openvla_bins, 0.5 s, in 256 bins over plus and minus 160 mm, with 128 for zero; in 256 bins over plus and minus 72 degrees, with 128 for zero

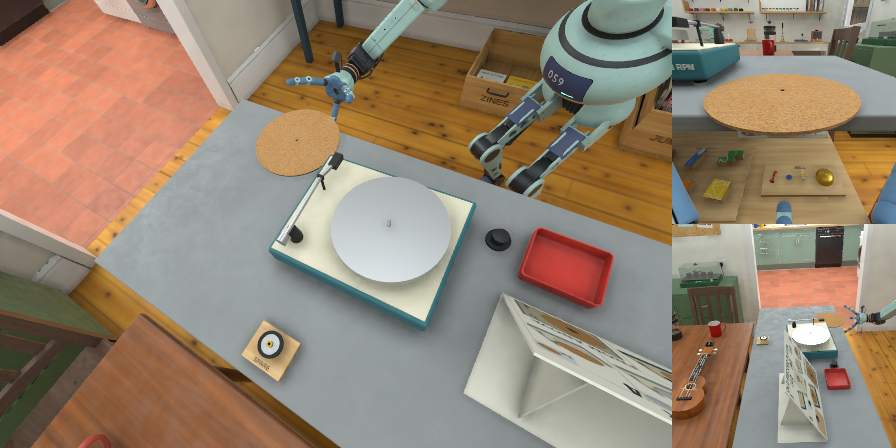R -47 -317 884, -52 77 -36, -67 -10 74, 142, tips 0 -109 127, 95 55 129, -95 55 129. Base. Camera 625, -15 -46 -87

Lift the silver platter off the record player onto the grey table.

158 113 88 120 140 122 255 128 138 136 118 122 136 139 121 136 128 128 128
